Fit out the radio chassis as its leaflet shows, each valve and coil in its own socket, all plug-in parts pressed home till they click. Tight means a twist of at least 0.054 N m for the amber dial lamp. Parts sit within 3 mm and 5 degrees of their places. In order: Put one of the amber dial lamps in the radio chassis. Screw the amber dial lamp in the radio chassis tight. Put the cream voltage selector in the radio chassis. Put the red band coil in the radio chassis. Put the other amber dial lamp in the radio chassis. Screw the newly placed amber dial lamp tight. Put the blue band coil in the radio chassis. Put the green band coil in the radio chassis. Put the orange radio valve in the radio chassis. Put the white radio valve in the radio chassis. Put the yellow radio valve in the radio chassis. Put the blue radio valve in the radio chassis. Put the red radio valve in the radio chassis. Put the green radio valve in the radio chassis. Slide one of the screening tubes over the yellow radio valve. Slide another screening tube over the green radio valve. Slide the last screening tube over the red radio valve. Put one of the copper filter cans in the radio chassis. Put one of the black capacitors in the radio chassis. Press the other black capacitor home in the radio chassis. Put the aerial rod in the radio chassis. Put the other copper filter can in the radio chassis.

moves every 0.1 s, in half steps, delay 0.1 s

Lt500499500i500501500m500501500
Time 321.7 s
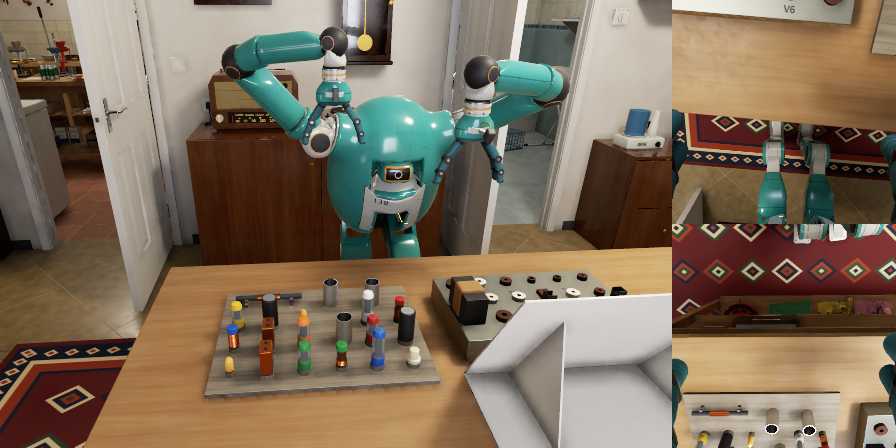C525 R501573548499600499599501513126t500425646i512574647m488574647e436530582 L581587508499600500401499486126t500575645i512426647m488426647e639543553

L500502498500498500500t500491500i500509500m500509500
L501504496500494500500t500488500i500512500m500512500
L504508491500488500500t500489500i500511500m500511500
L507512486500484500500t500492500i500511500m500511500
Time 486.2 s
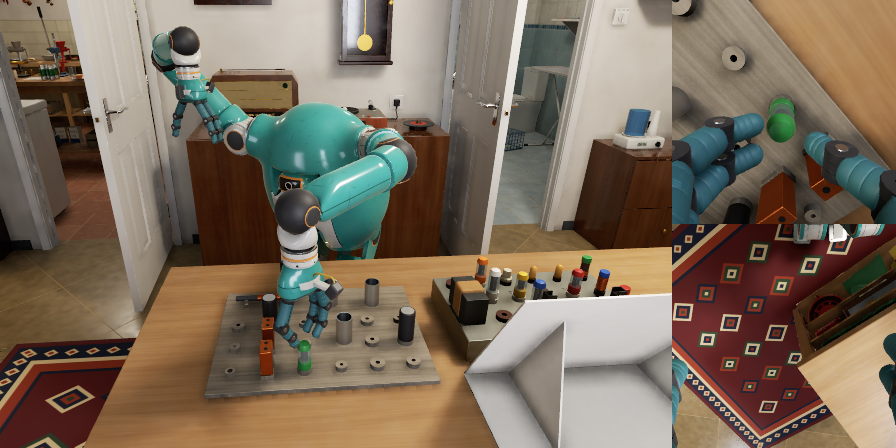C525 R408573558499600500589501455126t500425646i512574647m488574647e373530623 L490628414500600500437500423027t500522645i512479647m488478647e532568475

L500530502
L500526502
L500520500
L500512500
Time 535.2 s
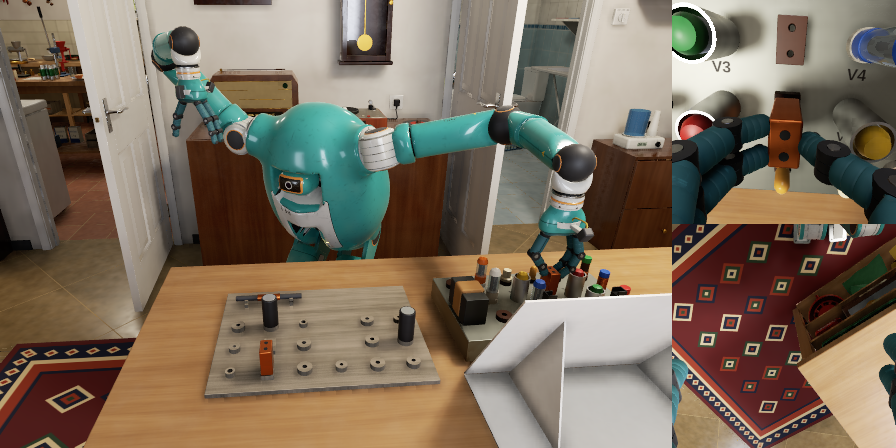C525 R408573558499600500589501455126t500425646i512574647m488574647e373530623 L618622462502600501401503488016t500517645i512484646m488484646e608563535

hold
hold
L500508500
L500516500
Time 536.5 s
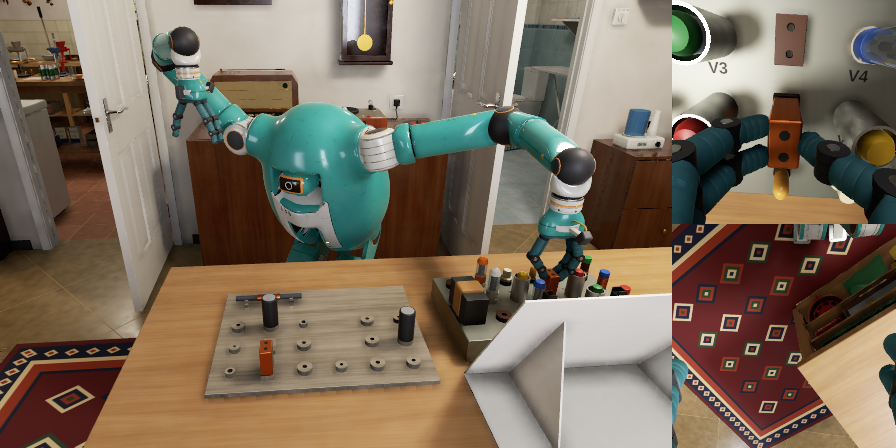C525 R408573558499600500589501455126t500425646i512574647m488574647e373530623 L618624462502600501401503488016t500517644i512484645m488484646e608563535

L500494500
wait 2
L500496500t500488495i500508497m500509497
L500498500t500499500i500501500m500501500
Lt500502500i500499500m500499500
L500496500t500503500i500497500m500497500
L500490500t500503500i500496500m500496500
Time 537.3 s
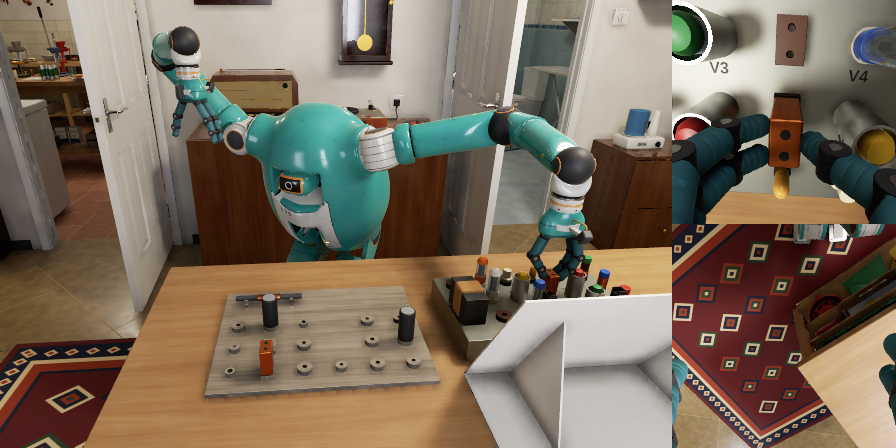C525 R408573558499600500589501455126t500425646i512574647m488574647e373530623 L618623462502600501401503487019t500519645i512483646m488483647e608563535

L498480500t500507500i500493500m500492500
L490464500i500493500
L477452497
L445454494500498500500m500497500
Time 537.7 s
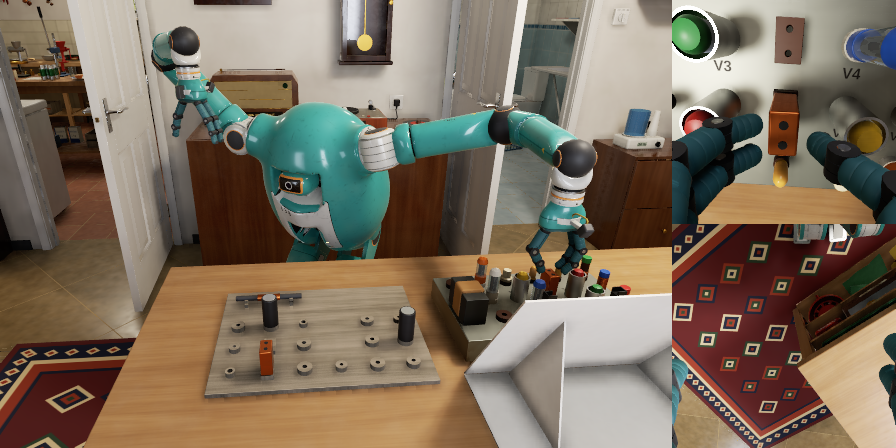C525 R408573558499600500589501455126t500425646i512574647m488574647e373530623 L617618462502600501401502488032t500525645i512477646m488476647e608562535

L414466492e497500488
L399482491500498500500e496502482
L397492490500498502500e493500477
L397500490500498502500e491500469
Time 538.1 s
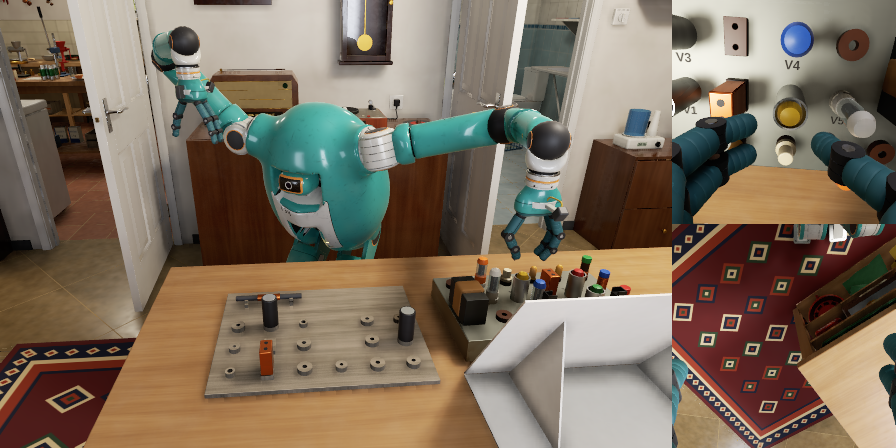C525 R407573558499600500589501455126t500425646i512574647m488574647e373530623 L601611460503600500401503486036t500527645i512474646m488474647e607562533

L397504490500498502500
L397506490500498502500
L397506490500498502500
L397506490
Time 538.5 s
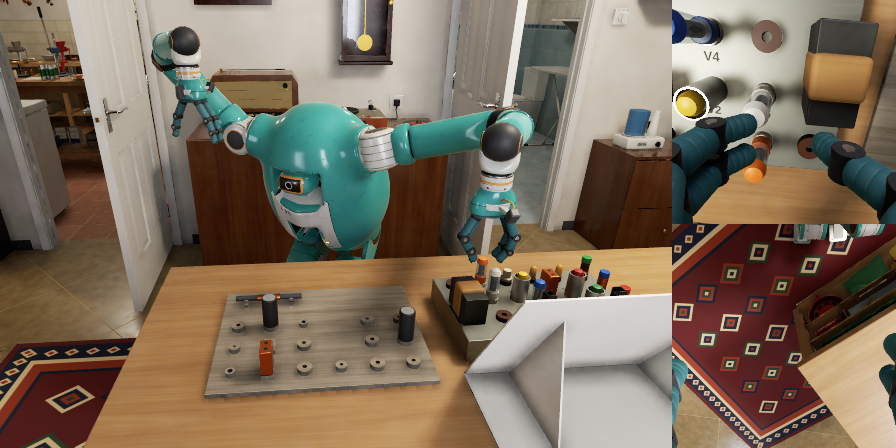C525 R408573558499600500589501455126t500425646i512574647m488574647e373530623 L578611458502600501401502485036t500527645i512474646m488474647e605561525

L397506490500498500500
L397506490
L395506490500498502500
L395506490499496502500
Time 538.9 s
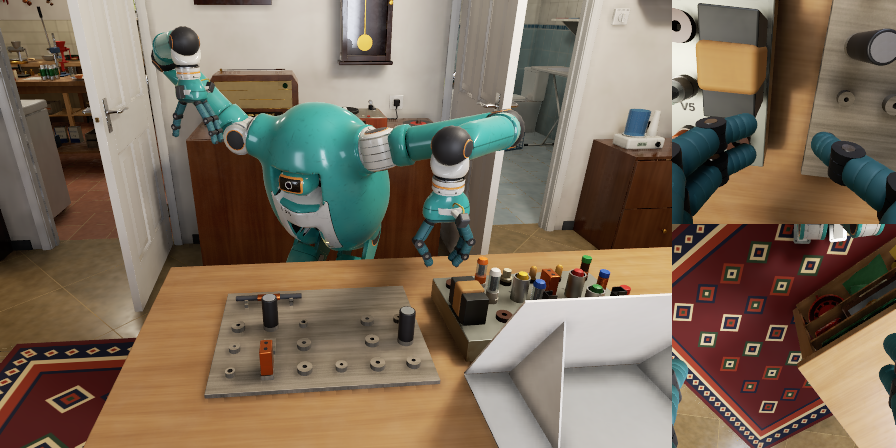C525 R408573558499600500589501455126t500425646i512574647m488574647e373530623 L555613455502600501401502483036t500527645i512474646m488474647e598561513

L397504490
L399504491
L397506490500498502500e439496441
L397506490e433496442
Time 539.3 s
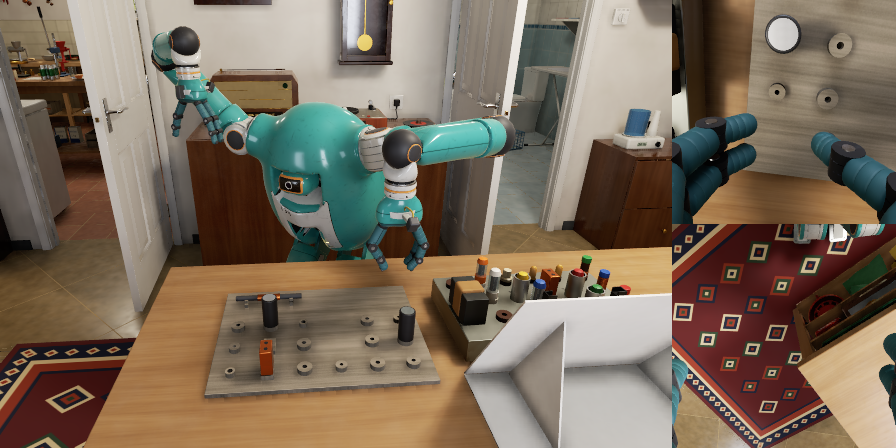C525 R408573558499600500589501455126t500425646i512574647m488574647e373530623 L532614453501600500402501482036t500527645i512474646m488474647e588562500

L395504490
L397506490500498500500
L397506490
L397506490498498500500
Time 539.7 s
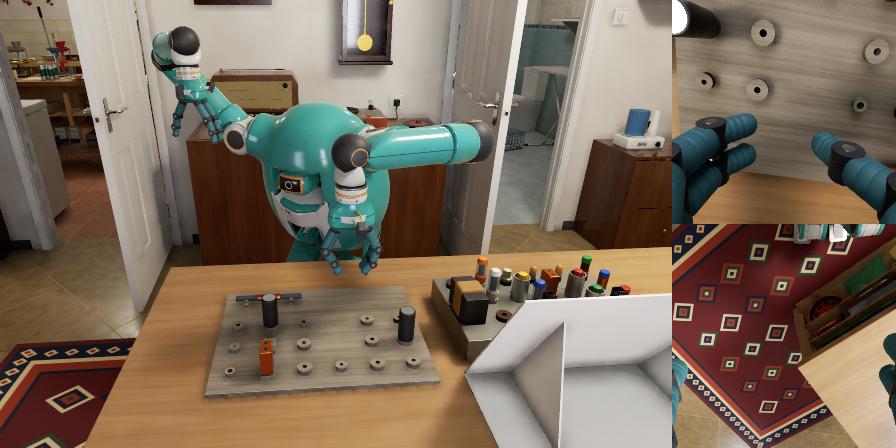C525 R408573558499600500589501455126t500425646i512574647m488574647e373530623 L508615451501600501402501480036t500527645i512474646m488474647e572562487

L397508490
L397510490499498502500e413500471
L401514491499496502500
L414518492
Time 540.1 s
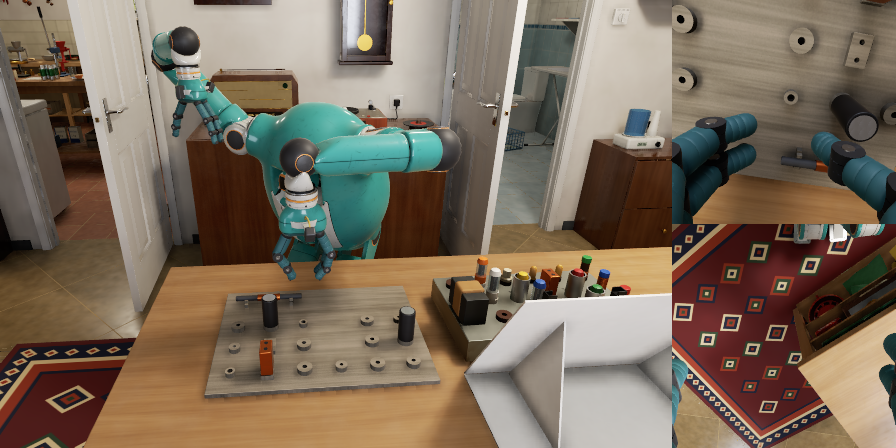C525 R407573558499600500589501455126t500425646i512574647m488574647e373530623 L486617448501600500402501479036t500527645i512474646m488474647e552563479

L431524494
L458526496
L479524497
L492514500
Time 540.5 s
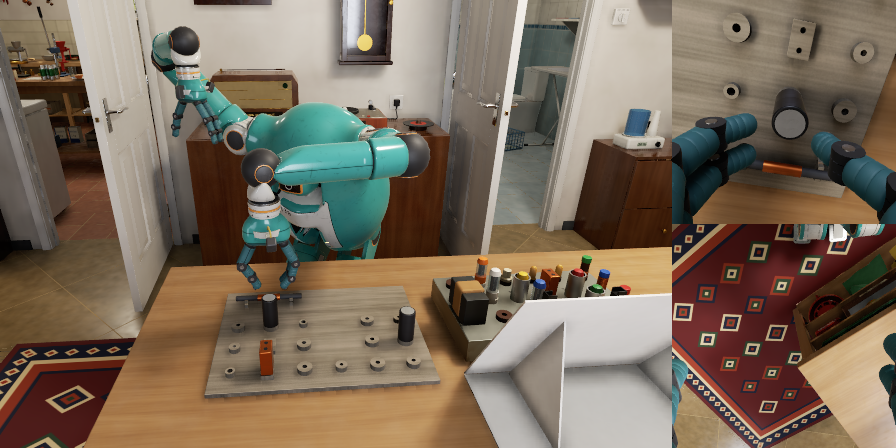C525 R407573558499600500589501455126t500425646i512574647m488574647e373530623 L470622447500600500403501477036t500527645i512474646m488474647e538565476

hold
hold
L500510500
L500520500
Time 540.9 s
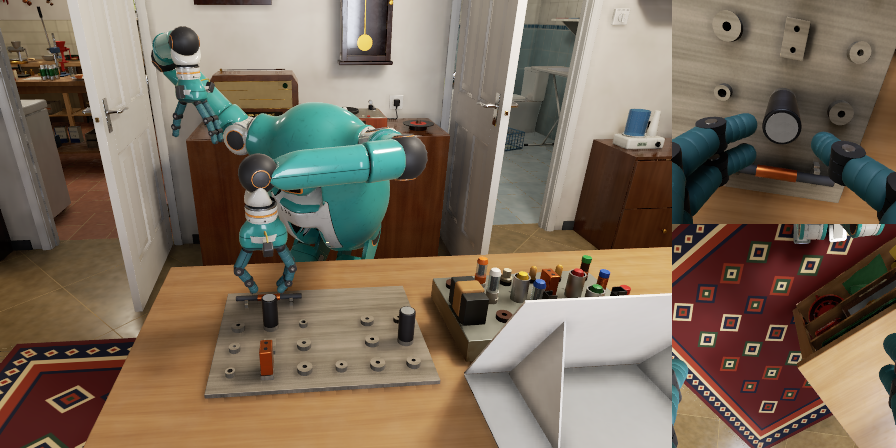C525 R408573558499600500589501455126t500425646i512574647m488574647e373530623 L469623447500600500403500477036t500527645i512474646m488474647e537566475

L500528500
L500530500
L502528501
L500520502
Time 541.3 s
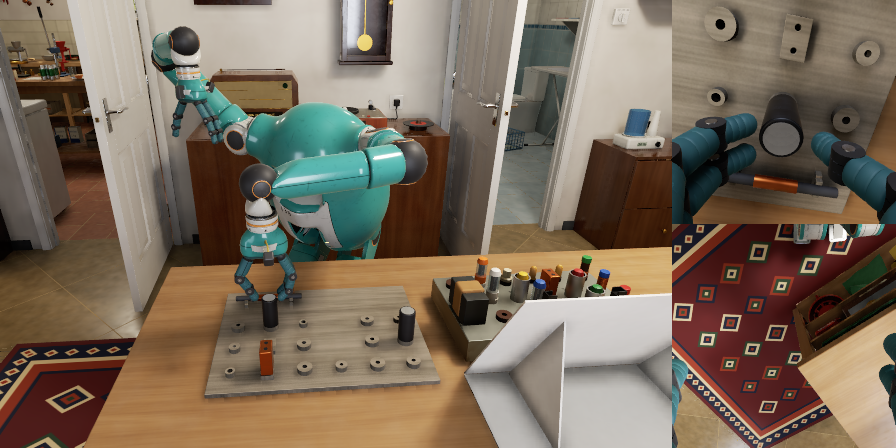C525 R407573558499600500589501455126t500425646i512574647m488574647e373530623 L469629447500600500403500477036t500527645i512474646m488474647e537568475

L500510500
hold
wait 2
L500502500t500496500i500504500m500505500
L500504500
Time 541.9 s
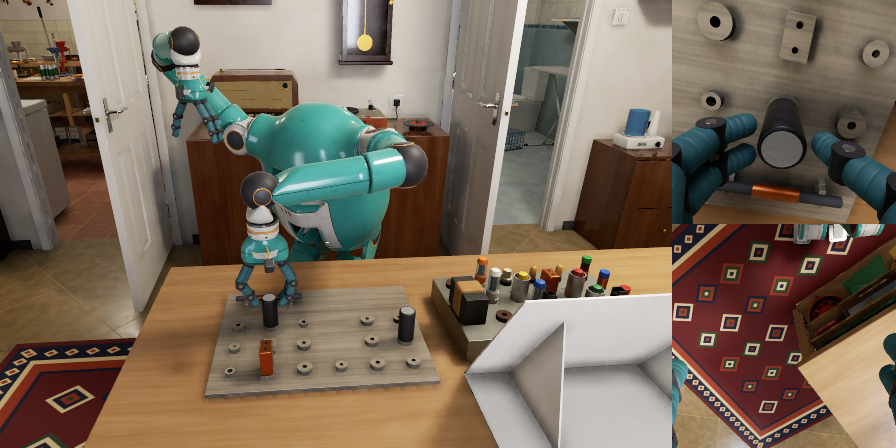C525 R407573558499600500589501455126t500425646i512574647m488574647e373530623 L469632447500600500403500477036t500527645i512474646m488474647e538570475

Lt500496500m500505500
Lt500496500i500504500m500505500
Lt500496500m500505500
Lt500501501i500504501m500501500
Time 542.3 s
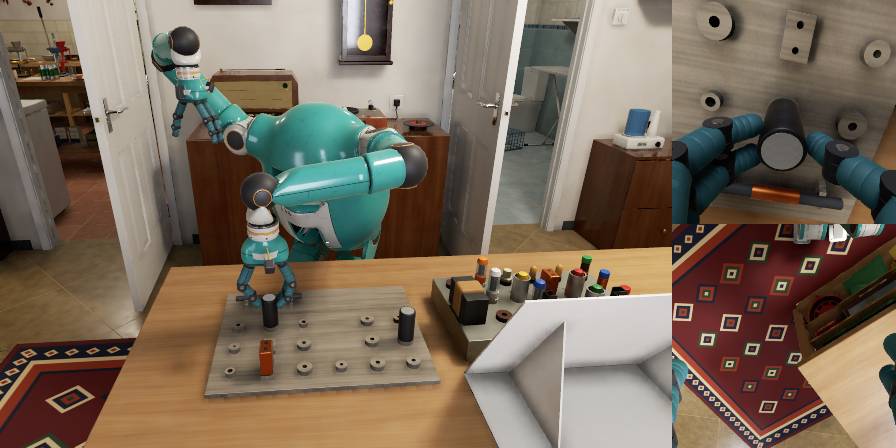C525 R407573558499600500589501455126t500425646i512574647m488574647e373530623 L469632447500600500403500477027t500523645i512479646m488479647e538570475

Lt500499500i500499500m500501499
L500498498t500490496i500506498m500508497
L500490498t500480492i500512495m500515495
L502478501500498500500t500474488i500519493m500521492
L514466505500494500500t500476489
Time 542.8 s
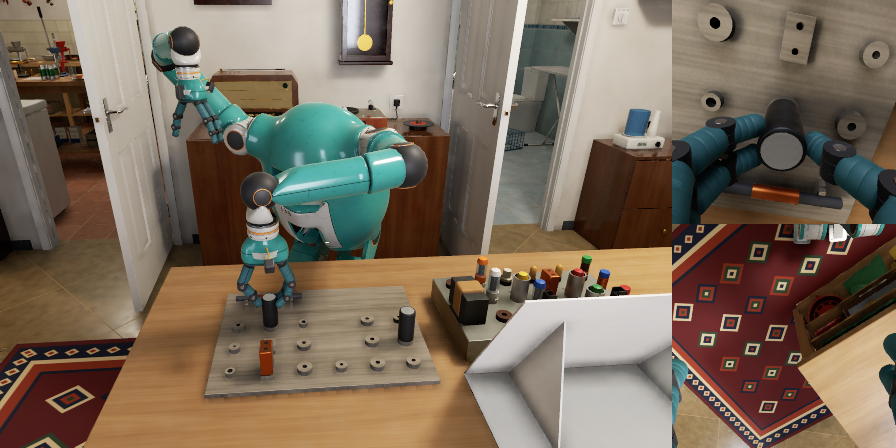C525 R407573558499600500589501455126t500425646i512574647m488574647e373530623 L469631446500600500403500478023t500521645i512480646m488480646e537570475

L530458507500492500500
L559460515500488500500
L585468521500484500500
L596476524500482500500
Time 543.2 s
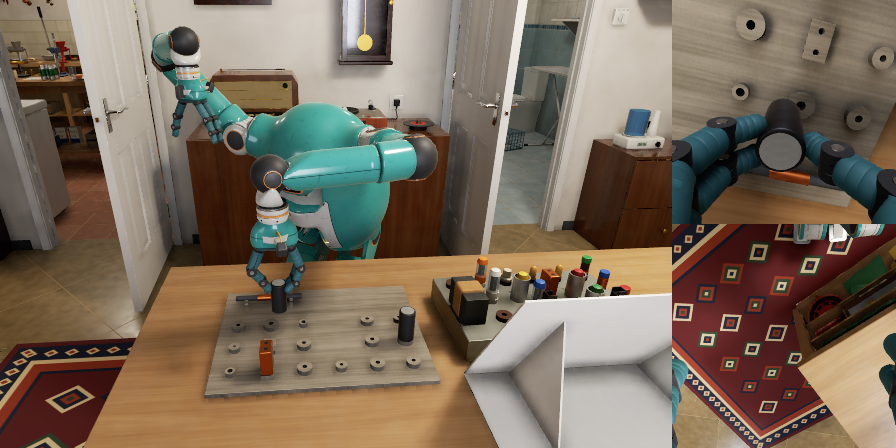C525 R407573558499600500589501455126t500425646i512574647m488574647e373530623 L476623448500600500404500471022t500520644i512481646m488480646e545566476

L598482524502480500500e592484534
L598488524502480500500e592484542
L598490524502482500500
L601490525502482500500
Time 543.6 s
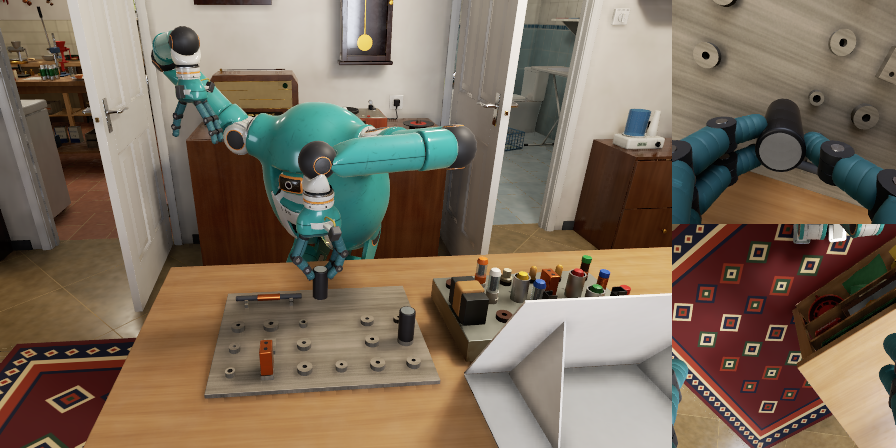C525 R407573558499600500589501455126t500425646i512574647m488574647e373530623 L498619454500600499409499458022t500520644i512481646m488480646e566562484

L600488524500482500500
L598490524500482500500
L599490526501480498500
L599490526501480498500
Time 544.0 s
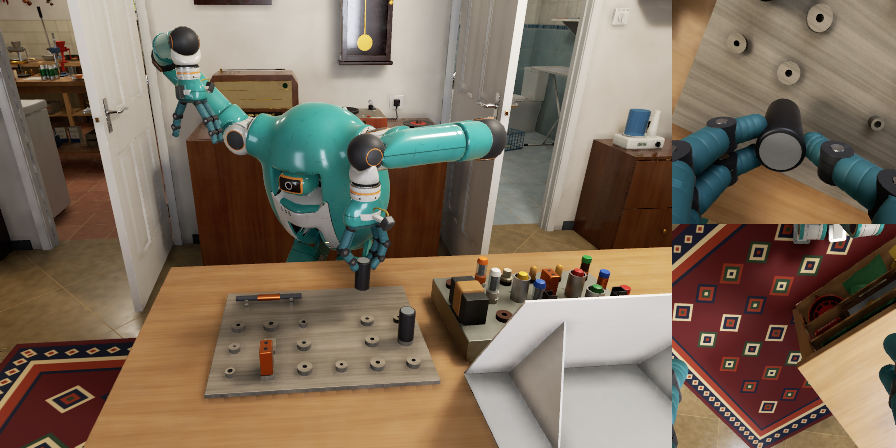C525 R408573558499600500589500455126t500425646i512574647m488574647e373530623 L520617459499600499416499445022t500520644i512481646m488480646e585561497

L598490524502482500500
L600490524502482500500
L600490524500482500500
L599492526500482500500e544506580
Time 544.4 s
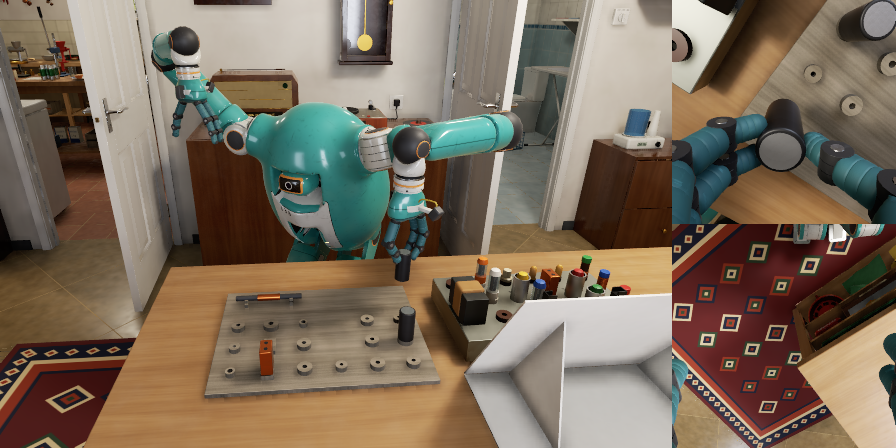C525 R408573558499600500589500455126t500425646i512574647m488574647e373530623 L542615465500600500425500434022t500520644i512481646m488480646e598561513

L596498524502482500500e536510576
L583506519500484500500e525508564
L568512517500486498500
L544518512500490498500
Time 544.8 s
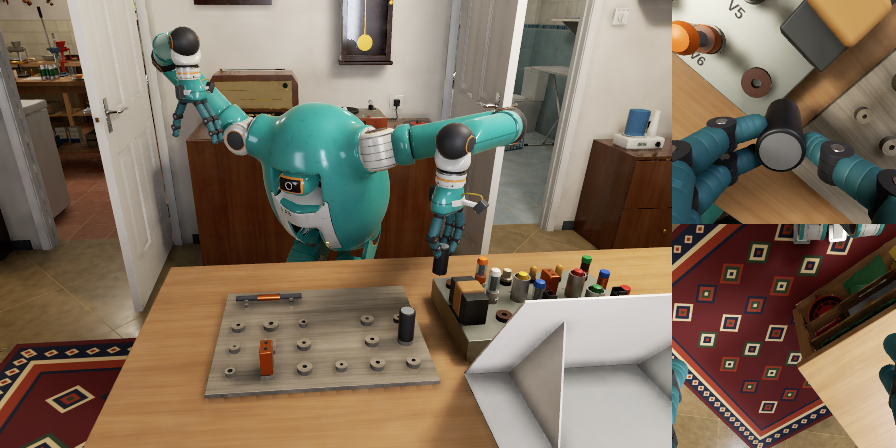C525 R408573558499600500589501455126t500425646i512574647m488574647e372530623 L563614471499600500435499424022t500520644i512481646m488480646e606562530

L524520505500494500500
L509514502
hold
L500500500501500498500
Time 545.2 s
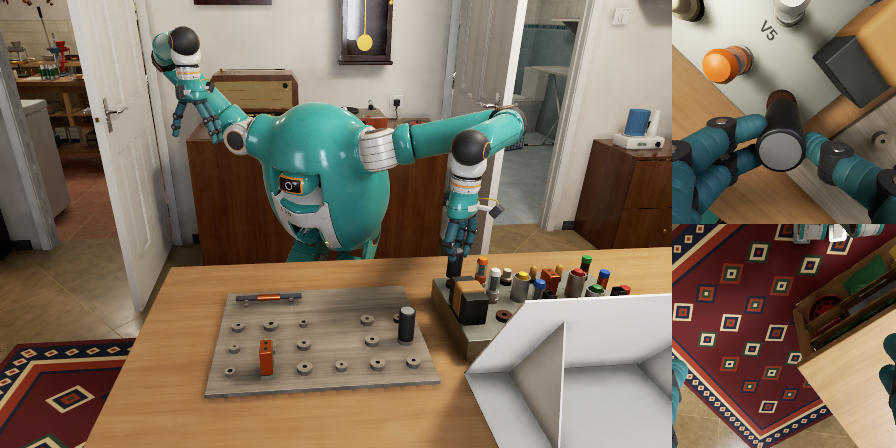C525 R408573558499600500589501455126t500425646i512574647m488574647e373530623 L569618472499600500439499421022t500520644i512481646m488480646e608562536

hold
L500498500500500500500
L500500500
L500504498500500500500
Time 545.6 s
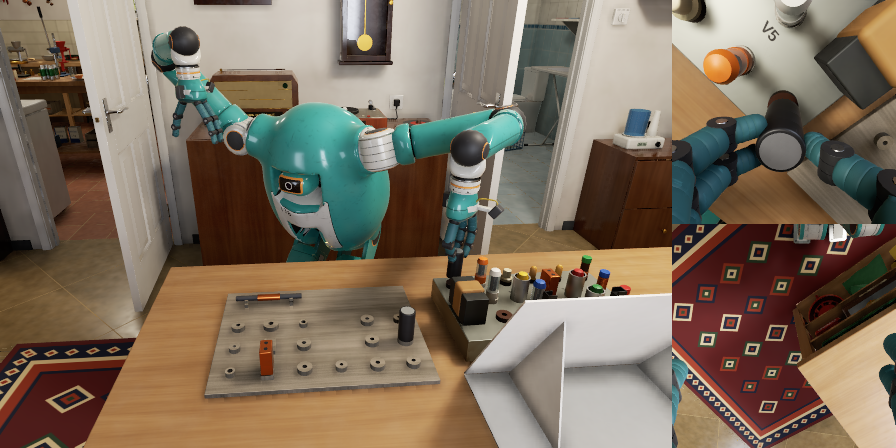C525 R407573558499600500589501455126t500425646i512574647m488574647e373530623 L569618472500600500439500421022t500520644i512481646m488480646e608562535

L501506498501500498500
L502508500
L500510500502500500500
L500516500
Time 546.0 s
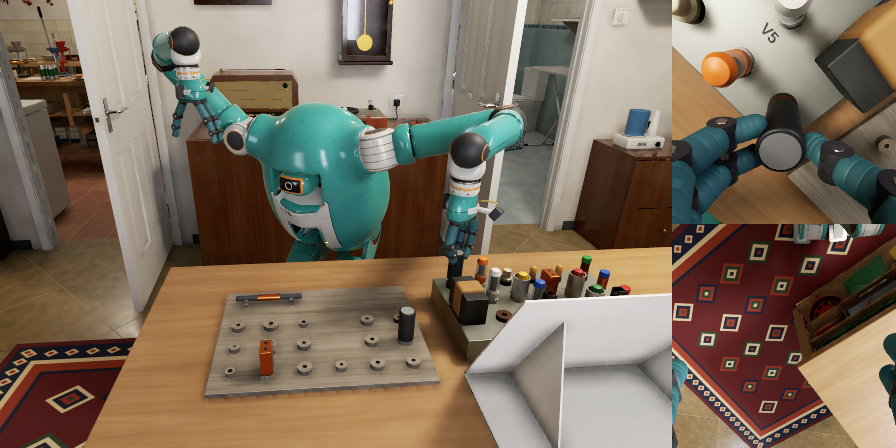C525 R407573558499600500589501455126t500425646i512574647m488574647e373530623 L570619472501600501439501421022t500520644i512481646m488480646e608562535

L500522500
L500518500
hold
Lt500478491i500519493
